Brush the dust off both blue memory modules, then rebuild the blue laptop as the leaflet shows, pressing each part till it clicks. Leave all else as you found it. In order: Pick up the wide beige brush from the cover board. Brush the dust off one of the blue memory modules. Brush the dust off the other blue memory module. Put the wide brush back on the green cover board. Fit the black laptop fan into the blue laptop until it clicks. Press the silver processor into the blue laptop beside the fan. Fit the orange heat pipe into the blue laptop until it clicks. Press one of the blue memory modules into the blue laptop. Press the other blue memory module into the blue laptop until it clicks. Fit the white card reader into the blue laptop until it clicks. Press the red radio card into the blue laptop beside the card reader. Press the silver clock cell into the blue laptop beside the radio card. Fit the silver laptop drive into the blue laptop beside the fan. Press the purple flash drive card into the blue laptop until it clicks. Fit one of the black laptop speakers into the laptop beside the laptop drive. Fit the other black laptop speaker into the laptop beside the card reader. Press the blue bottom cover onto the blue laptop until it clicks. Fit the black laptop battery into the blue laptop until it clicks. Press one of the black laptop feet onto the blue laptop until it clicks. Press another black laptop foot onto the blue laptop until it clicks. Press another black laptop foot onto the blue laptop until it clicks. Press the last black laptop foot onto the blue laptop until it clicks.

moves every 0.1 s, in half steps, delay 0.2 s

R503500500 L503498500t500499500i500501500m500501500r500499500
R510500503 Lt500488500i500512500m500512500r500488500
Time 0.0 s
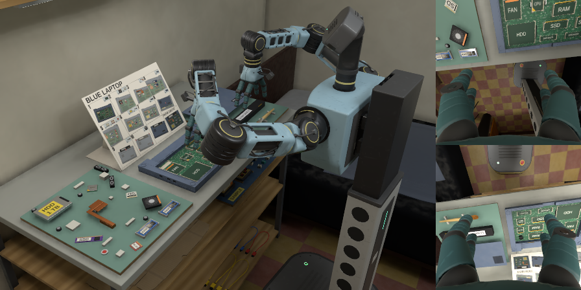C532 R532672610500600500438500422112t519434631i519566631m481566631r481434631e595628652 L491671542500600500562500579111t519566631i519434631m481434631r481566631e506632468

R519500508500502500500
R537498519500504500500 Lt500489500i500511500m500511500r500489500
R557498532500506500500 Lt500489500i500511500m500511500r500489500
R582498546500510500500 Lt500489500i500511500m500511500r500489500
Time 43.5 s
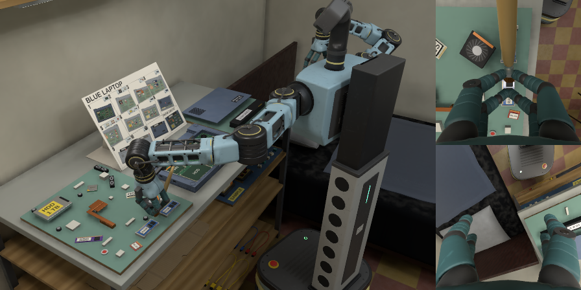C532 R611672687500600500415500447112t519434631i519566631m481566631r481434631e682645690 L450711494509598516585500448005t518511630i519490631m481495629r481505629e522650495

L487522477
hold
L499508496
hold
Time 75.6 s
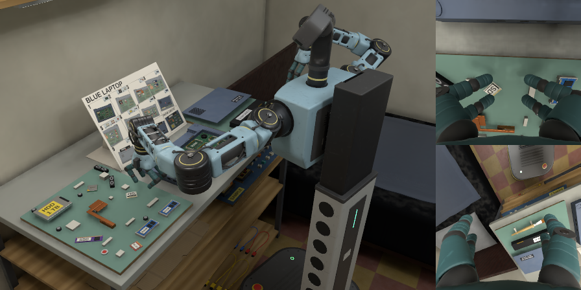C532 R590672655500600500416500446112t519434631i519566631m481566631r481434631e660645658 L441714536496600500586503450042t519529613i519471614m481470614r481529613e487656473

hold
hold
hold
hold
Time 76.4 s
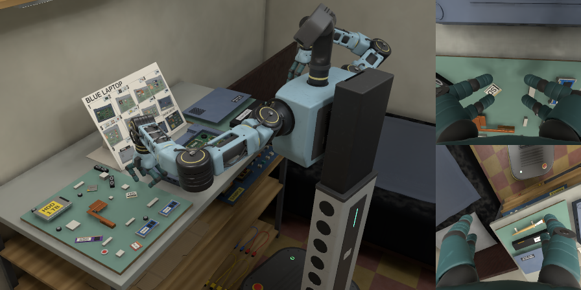C532 R589672655500600500416500446112t519434631i519566631m481566631r481434631e660645659 L440714536496600500586503449039t519528612i519472612m481472613r481528612e486656473

L406500506489550506500t500498499i500503499m500502499r500498499
L382498507489556508500t500495498i500507497m500507497r500493497
L363498508490558510500t500498499i500502499m500503499r500497499
L350498508491560512500t500501500i500499500m500500499r500501500
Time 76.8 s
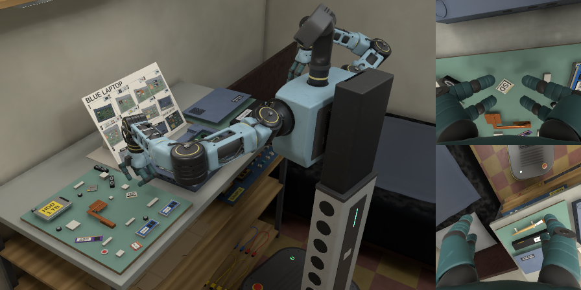C532 R589672654500600500416500446112t519434631i519566631m481566631r481434631e660645659 L430714536495600497574502433033t519525610i519475610m481475610r481525610e480652480

L352498510491560512500
L360498508491560514500
L375502507491560514500i500499500r500501500
L391506505494556515500e471498587
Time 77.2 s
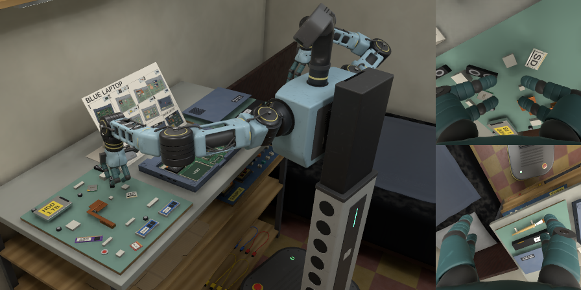C532 R589672655500600500416500446112t519434631i519566631m481566631r481434631e660645659 L405714537489599495547501412032t519525609i519476609m481476609r481524610e472647494

L412514504495548514500
L431518502496536511500
L454520502499522508500
L473520501
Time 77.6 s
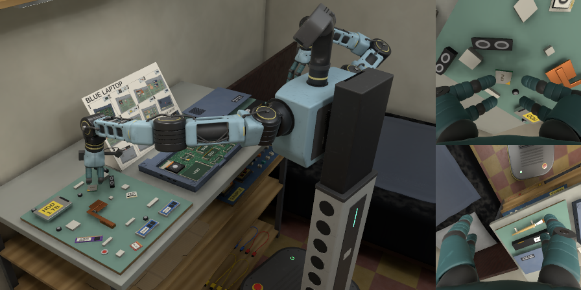C532 R589672655500600500416500446112t519434631i519566631m481566631r481434631e660645659 L392716538482598496524500403033t519525609i519475609m481476609r481525609e468647506

L490516500
hold
hold
L502500499
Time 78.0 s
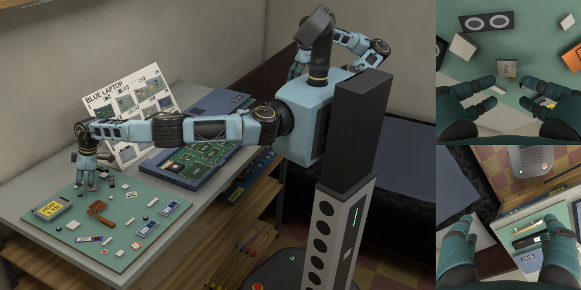C532 R589672655500600500416500446112t519434631i519566631m481566631r481434631e660645659 L387719539480598497517500401033t519525609i519475609m481476609r481525609e467649510

hold
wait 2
L501504502
L501512502
L501522502
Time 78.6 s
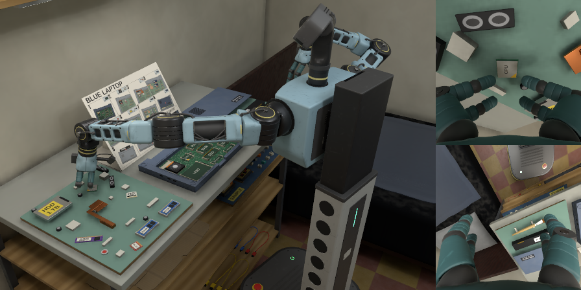C532 R589672654500600500416500446112t519434631i519566631m481566631r481434631e660645659 L387719539480598497517500401033t519525609i519475609m481476609r481525609e467649510

L501528502
L501528502
L503522500
hold
